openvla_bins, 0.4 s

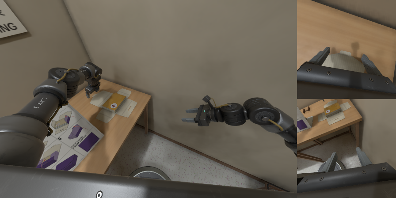R 217 94 569, -64 15 75, 54 -60 58, 60. L -474 -56 845, -46 42 78, 38 -71 60, 99. Camera 1465, 0 -66 -75

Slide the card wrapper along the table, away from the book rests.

128 128 128 128 128 128 139 127 130 131 127 130 131 233
